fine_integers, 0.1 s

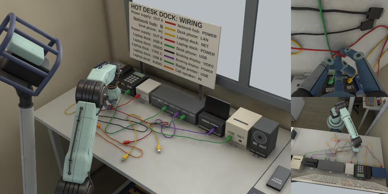R 505 340 33, 4 22 -97, 16 96 23, 19, tips 0 29 102, 11 3 148, -12 3 148. Base. Camera -497 -860 1179, 59 56 -58, 65 -76 -7
50531,33998,3328,2557,30863,3555,1894,0,2858,10214,1128,282,14783,-1185,290,14762,0,0,0

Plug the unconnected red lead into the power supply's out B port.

50522,34909,3164,2174,30943,3525,1512,0,2875,10268,-909,-40,13809,896,27,13689,-7,6,0
